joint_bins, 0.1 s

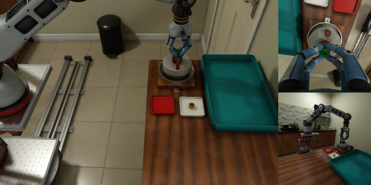R joints -21 54 60 0 66 -169, 939 260 972, -1 0 -100, -98 -18 1, 6, tips 18 -11 146, 18 11 146, -18 11 146, -18 -11 147. Torso joints 450. Camera 855 -561 1624, -8 66 -75, 100 7 -5

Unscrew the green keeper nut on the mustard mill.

128 128 128 128 128 128 0 128 128 128 128 129 128 128 129 129 128 127 128 128
